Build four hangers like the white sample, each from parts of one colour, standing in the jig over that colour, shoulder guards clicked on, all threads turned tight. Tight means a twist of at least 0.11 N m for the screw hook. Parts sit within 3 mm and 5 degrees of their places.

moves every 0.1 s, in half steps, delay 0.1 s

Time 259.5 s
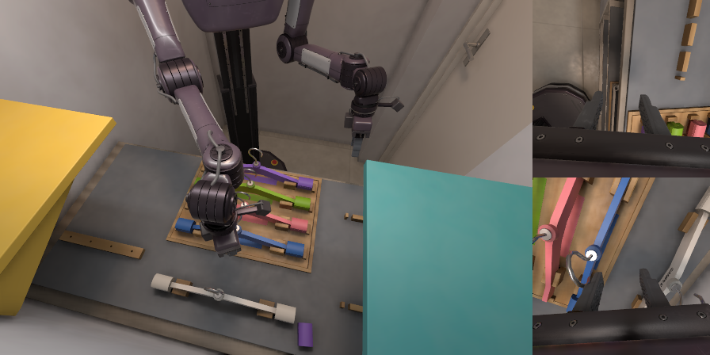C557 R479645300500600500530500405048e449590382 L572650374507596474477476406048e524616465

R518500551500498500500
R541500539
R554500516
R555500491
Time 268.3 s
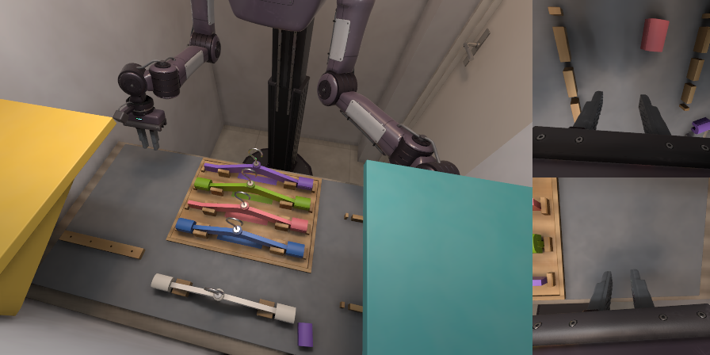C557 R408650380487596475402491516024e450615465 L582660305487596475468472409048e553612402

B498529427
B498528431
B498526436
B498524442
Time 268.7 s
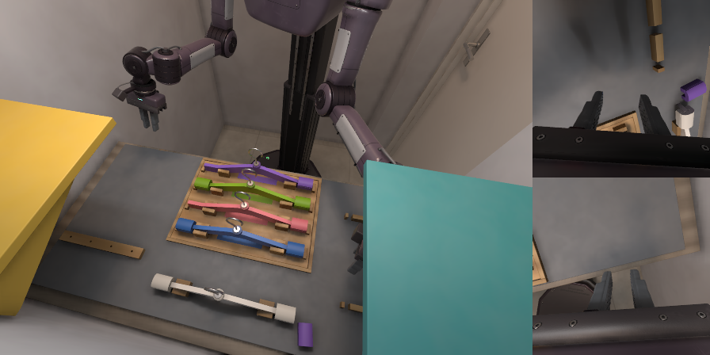C557 R403649401482596479408491538024e463615475 L555660288482596479448472419048e550612389

B498521447
B498518453
B498516461
B498513468
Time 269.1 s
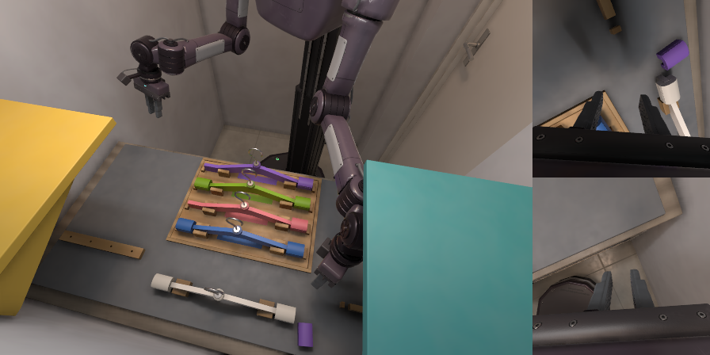C557 R403650419478596482417491554024e476615480 L532660280479596482434472430048e544612380

B499510476
B499506484
B500503492
hold
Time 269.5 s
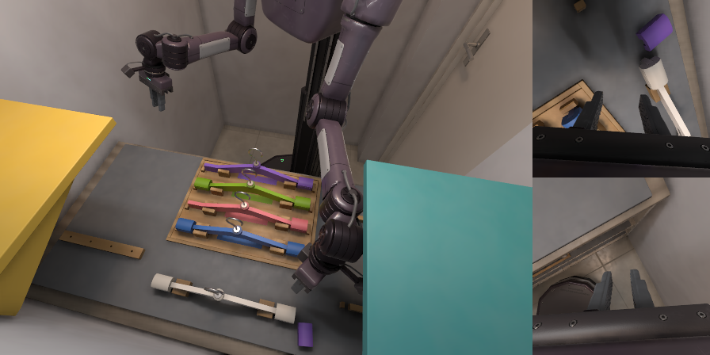C557 R403649425477596484420491560024e480615481 L523660278477596484430472434048e543612378

hold
hold
hold
E503500
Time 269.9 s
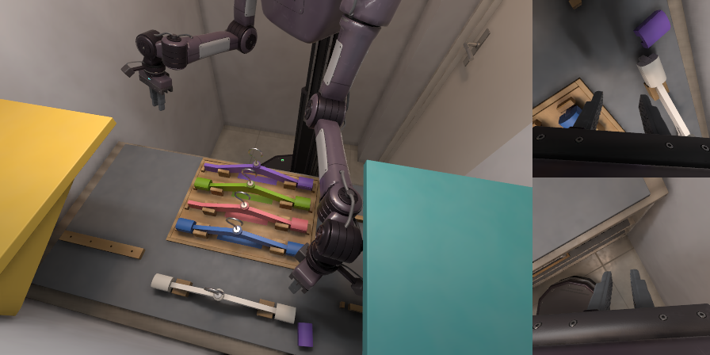C557 R403650425477596484420491560024e480615482 L523660278477596484430472435048e542612377

E520500
E549500
E582500
E610500
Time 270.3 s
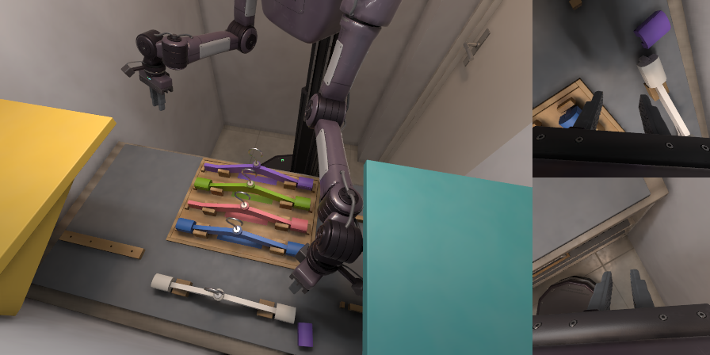C557 R403650425477596484420491560024e480615482 L523660278477596484430472435048e542612377

E626500
E628500
E614500
E586500
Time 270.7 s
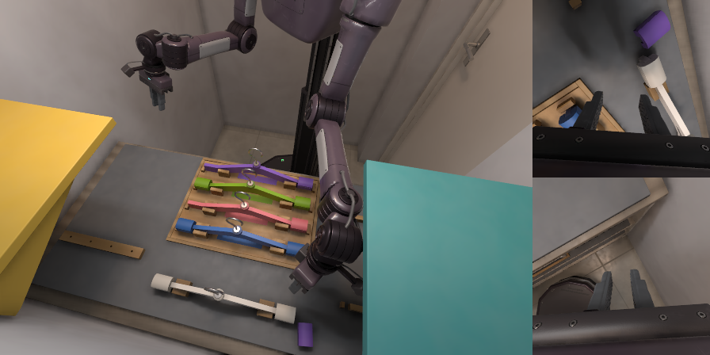C557 R403650425477596484420491560024e480615482 L523660278477596484430472435048e542612377

E550500
hold
hold
hold
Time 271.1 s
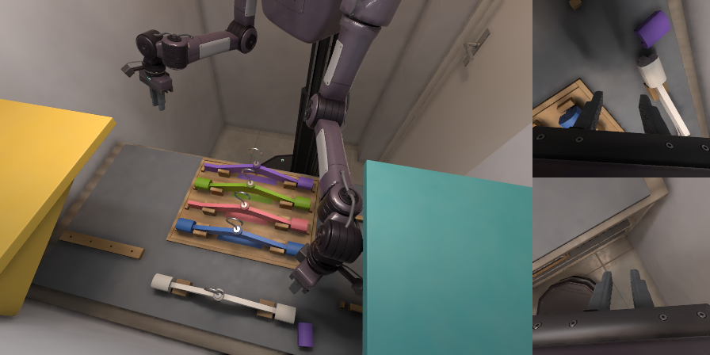C557 R403650425477596484420491560024e480615482 L523660278477596484430472435048e542612377

hold
hold
hold
L504500490496506502500
L507504476492516502500
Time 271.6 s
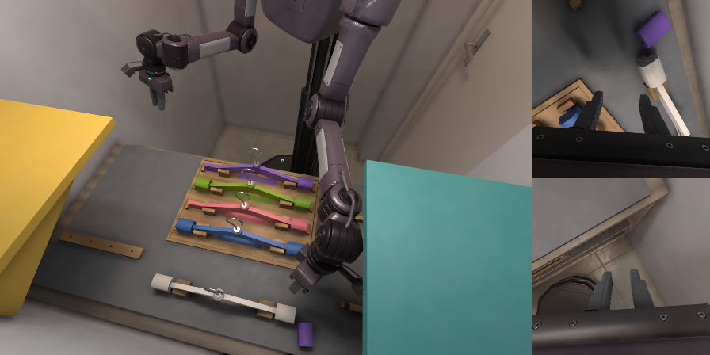C557 R403650425477596484420491560024e480615482 L523660278477596483429472435048e542612377

L513508467484532503500
L516512461476548501504
L514518451470556489500
L507522442467556475500
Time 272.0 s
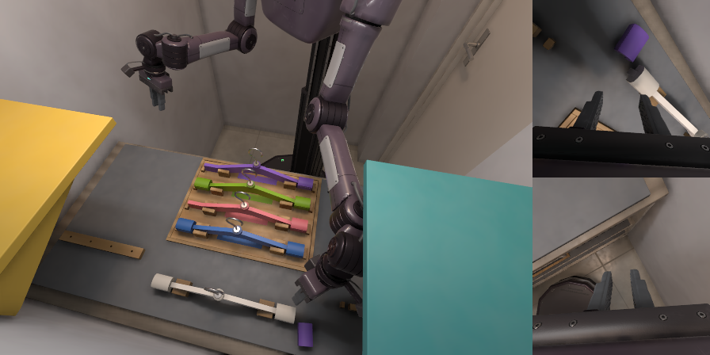C557 R403650425477596484420491560024e480615481 L526663267472593476412465469048e544610371

L504516448478548463500
L502506456492538458500
L500494464502528462500
L501488472509520470500
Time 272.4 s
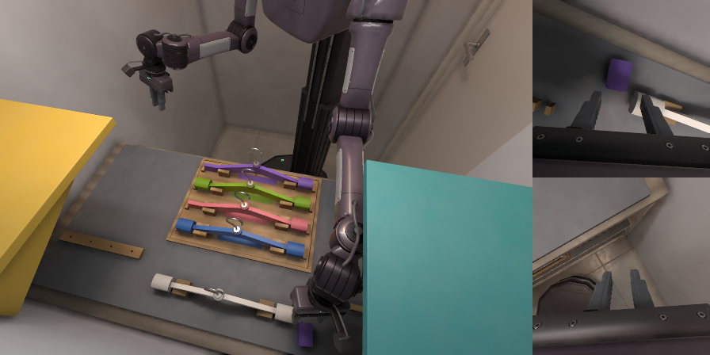C557 R403650425477596484420491560024e480615481 L526665256491596475400491501052e555605357

L501494482507512482500
L504502492506506492500
L502502500
hold
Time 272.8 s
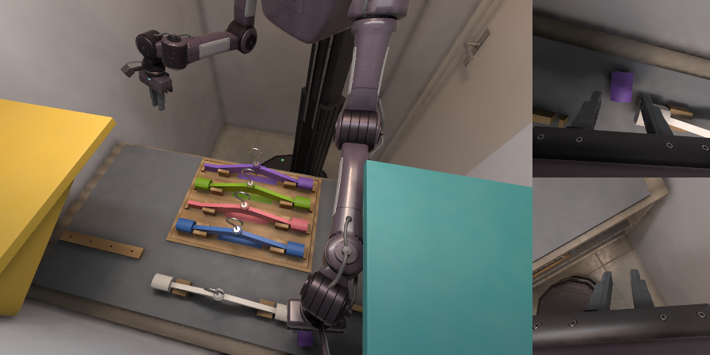C557 R403650425477596484420491560024e480615482 L526666253499598480400500506052e554601350

hold
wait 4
L500496504
hold
hold
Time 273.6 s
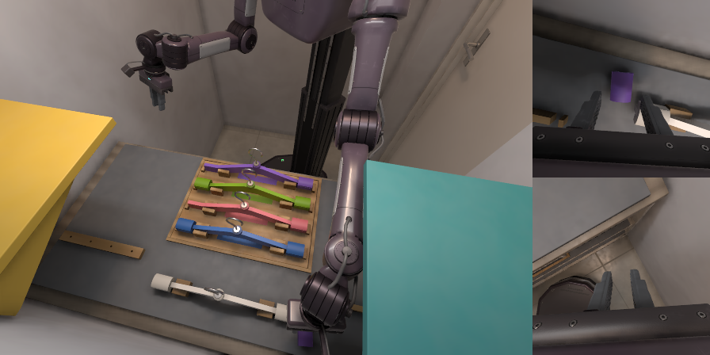C557 R403650425477596484420491560024e480615482 L526666253499598479400500506052e554600350

L498504498
L498514492
L500526490498498500500
L502536492
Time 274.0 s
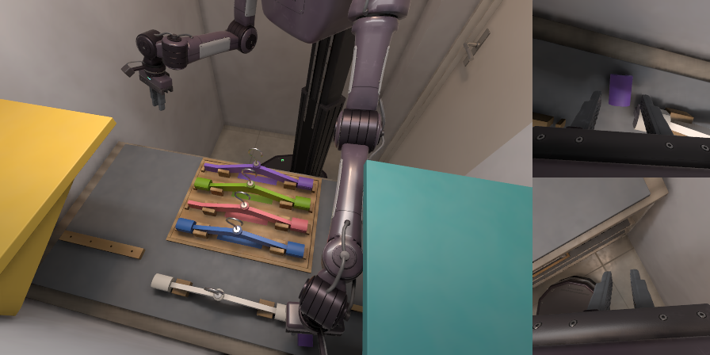C557 R403650425477596484420491560024e480615482 L526668252499598479400500506052e554599348

L502538496
L502534498
L500524502
L500512502500500500460
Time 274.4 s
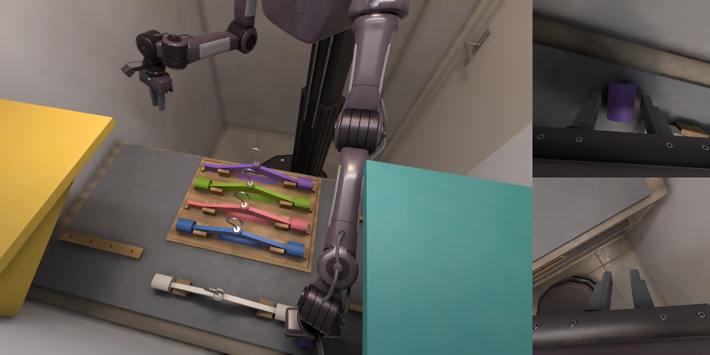C557 R403650425477596484420491560024e480615482 L526677250499598479400500506052e552596345

L502504504500500500460
L500498504500500500460
hold
L500494504498500500464
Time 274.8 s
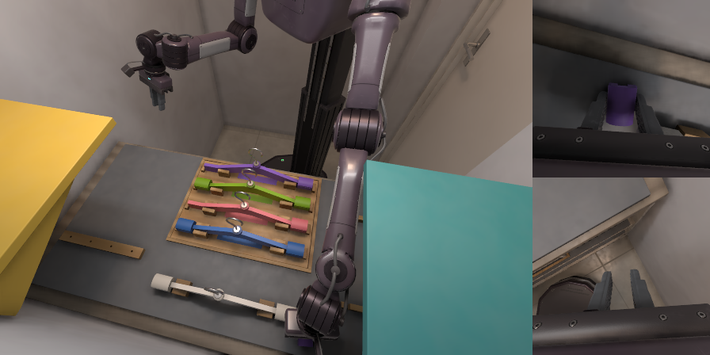C557 R403650425477596484420491560024e480615482 L525679250499598479400500506035e551594343

hold
hold
L500484504
L500472506
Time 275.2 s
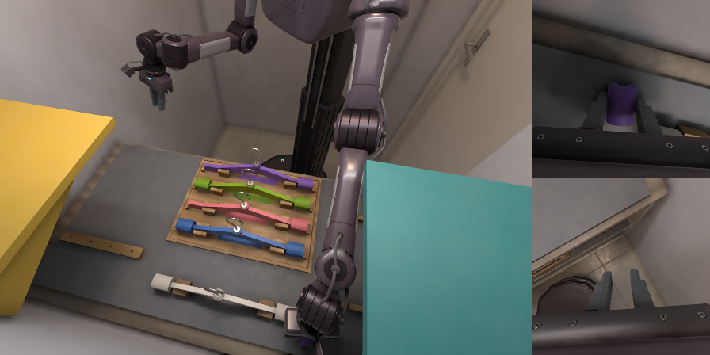C557 R403650425477596484420491560024e480615482 L526678250499598479400500505035e552595344

L503464514
L503458522498498498500
L503446534496496498500
L502436546496494500500
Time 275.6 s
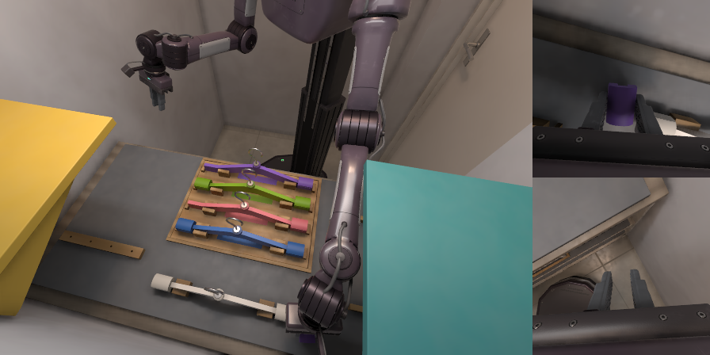C557 R403650425477596484420491560024e480615482 L526670253500597477400501505035e554599349

L499430560494490500500
L493426572494488498500
L484426585494486500500
L472428595496482502500
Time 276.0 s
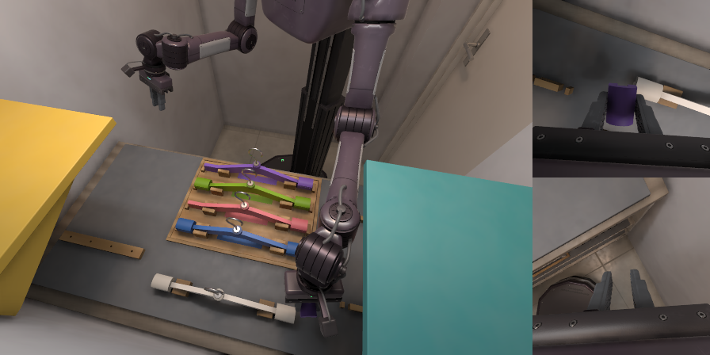C557 R403650425477596484421491560024e480615482 L525654266502596473400501497035e558609363

L460436602498478504500
L451442604498478506500
L443452605498478506500
L439460605500476508500
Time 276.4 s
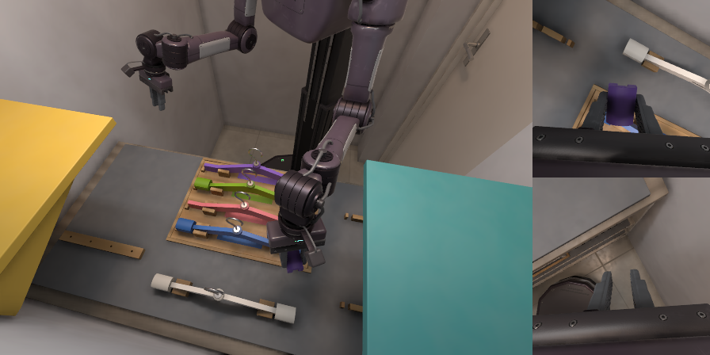C557 R403650425477596484420491560024e480615481 L516640289503595470402497481035e561614377

L435466605502474510500e507504518
L431470605503474512500
L427478605505474512500
L425484605505472514500
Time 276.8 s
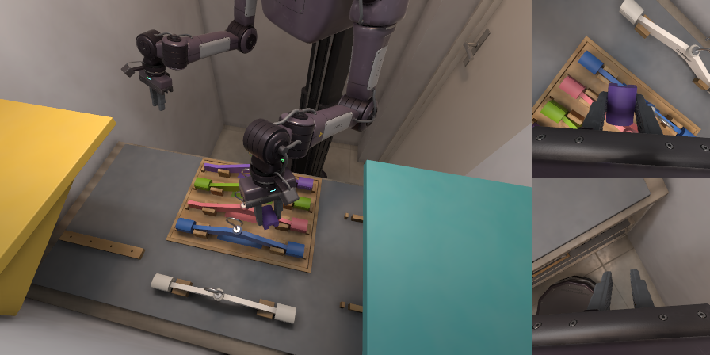C557 R403650425477596484420491560024e480615482 L499633314501596472409489460035e565615381

L423492605505472516500
L425502605505472516500
L424514603507468516500
L424524601509466514500
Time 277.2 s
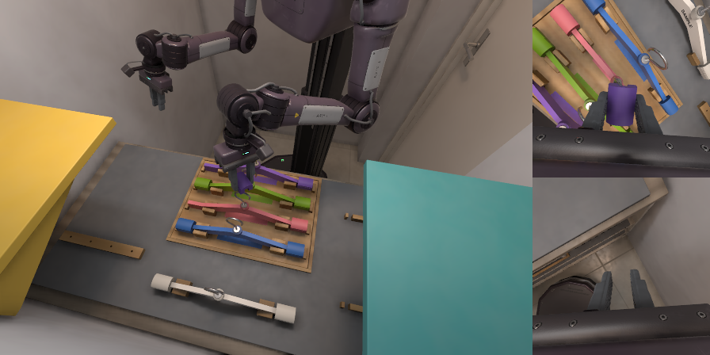C557 R403650425477596484420491560024e480615482 L482633337496597475422481440035e564614379

L426538597510462508500
L430550593512460503500
L434562587512458495500
L440568583512456489500
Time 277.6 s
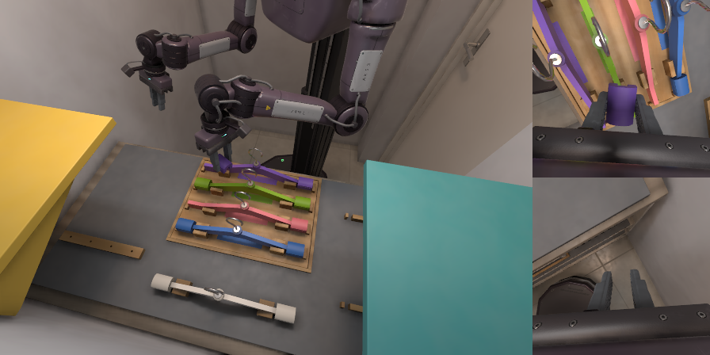C557 R403650425477596484420491560024e480615482 L468642355499598482441485420035e557614377

L445572574511458487500
L453572568509460486500
L464566554505466486500
L476556539503476488500
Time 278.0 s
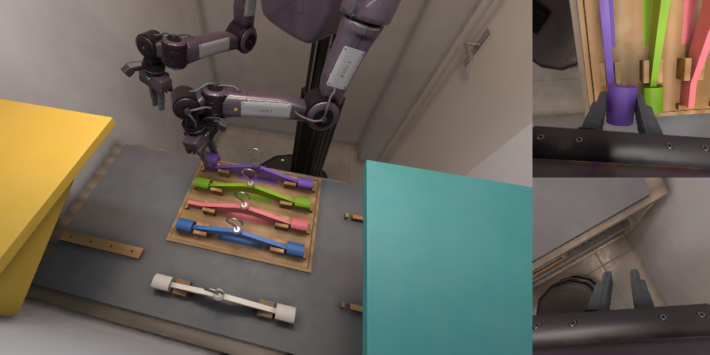C557 R403650425477596484420491560024e480615482 L456658371515599492469497405035e540613381

L487542523504484494500
L494528510502492498500
L502514504
hold
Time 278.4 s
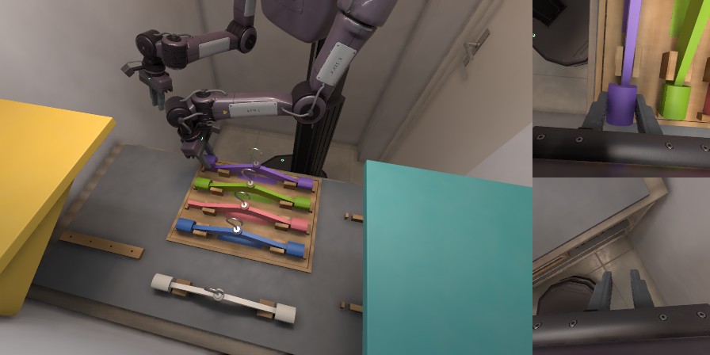C557 R403650426477596484420491560024e480615482 L453667376521598495479500402035e532611386

L502498500
hold
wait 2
L504500498
hold
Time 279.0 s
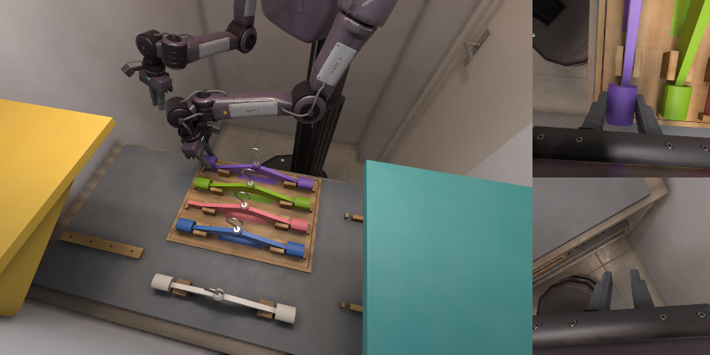C557 R403650426477596484420491560024e480615482 L453667376520598495478500402035e532611386

L504498498
hold
hold
hold
L504498496
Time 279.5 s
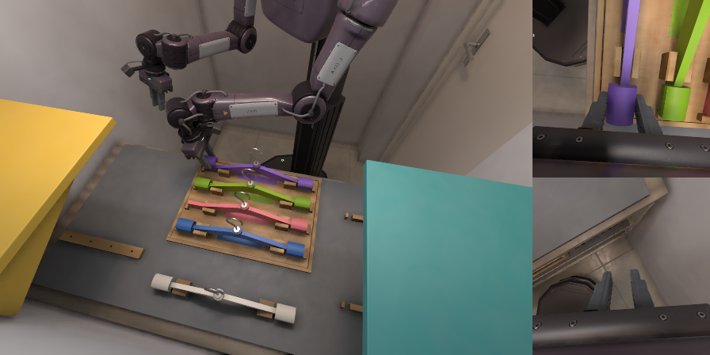C557 R403650426477596484420491560024e480615482 L453667375520598495478500402035e532611386

L506498492
L506500494
L504504500
L502510500
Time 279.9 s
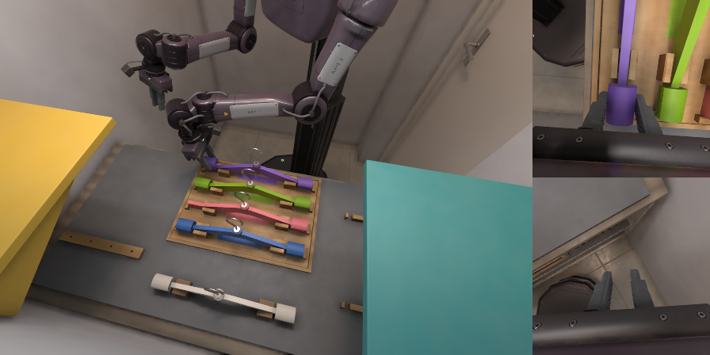C557 R403650425477596484420491560024e480615482 L454667374520598495478500402035e532611386

L502512502
L502514502
L502516500
L502512500
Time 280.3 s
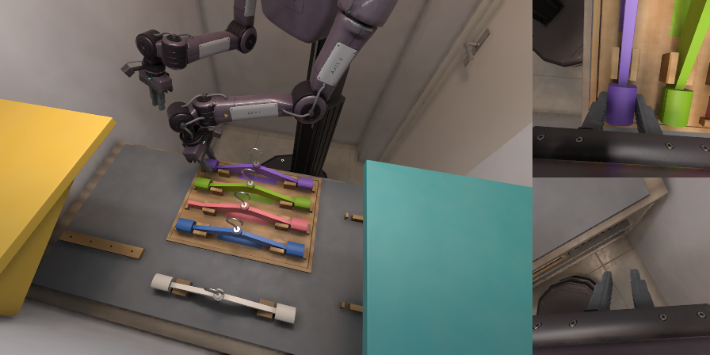C557 R403650426477596484420491560024e480615482 L454670374521598495478500402035e532611386

L504508500
hold
hold
L504512500
